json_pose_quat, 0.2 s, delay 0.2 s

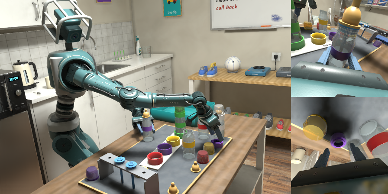R 630 -529 866, 42 1 -91, -3 100 0, 66. L 351 -339 861, -1 -98 -19, -100 0 1, 51. Base. Camera 51 -1553 1421, 23 93 -29, 96 -26 -8
{"right": {"position": [0.630, -0.529, 0.866], "rotation": [0.218, -0.014, 0.976, 0.003], "gripper": 0.066}, "left": {"position": [0.351, -0.339, 0.861], "rotation": [0.453, 0.549, -0.544, 0.444], "gripper": 0.051}, "base": [0.000, 0.000, 0.000]}

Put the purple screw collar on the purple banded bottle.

{"right": {"position": [0.632, -0.529, 0.855], "rotation": [0.219, -0.014, 0.976, 0.002]}, "left": {"position": [0.351, -0.339, 0.860], "rotation": [0.454, 0.548, -0.544, 0.444], "gripper": 0.046}}
